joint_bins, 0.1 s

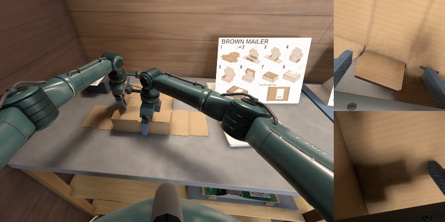R joints 73 -6 -78 49 73 -82 -32, 538 82 17, 0 15 -99, 100 -10 -1, 110. L joints 78 17 -78 40 73 -76 -70, 672 196 37, 21 -3 -98, -98 6 -21, 104. Torso joints 402. Base. Head 0 43. Camera 110 -1 475, 73 0 -68, 0 -100 0

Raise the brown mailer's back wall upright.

128 128 128 128 128 128 128 255 131 133 122 138 134 126 134 242 128 128 128 128 128 128
